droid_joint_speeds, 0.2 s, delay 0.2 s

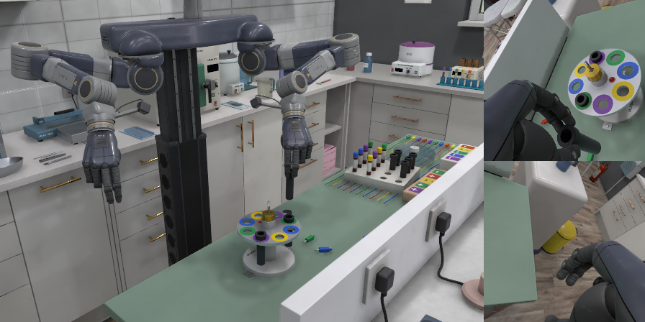R joints 106 101 -94 119 73 -52 45, 379 -440 246, 0 0 -100, 92 -39 0, 45, tips 15 17 124, 24 77 125, 7 77 126, -10 40 66, -21 39 60. L joints 30 96 -100 104 65 -51 51, 480 9 209, 0 0 -100, -82 57 0, 20, tips 15 -29 124, 24 -63 126, 6 -64 126, -10 -43 56, -22 -41 51. Torso joints 702. Base. Camera 1278 -729 677, -75 54 -38, 59 80 -2

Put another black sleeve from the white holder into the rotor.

[0.00, -0.01, -0.01, 0.00, -0.02, 0.01, 0.01, 0.52, 0.000, 0.000, 0.000, 0.000, 0.000, 0.000, 0.000, 0.000, 0.000, 0.000, 0.000, 0.000, 0.000, 0.000, 0.000, -0.74, -0.03, 0.07, -0.61, 0.11, -0.14, -0.05, 0.95, 0.000, 0.000, 0.000, 0.000, 0.000, 0.000, 0.000, 0.000, 0.000, 0.000, 0.000, 0.000, 0.000, 0.000, 0.000, 0.005, 0.000, 0.000, 0.00]
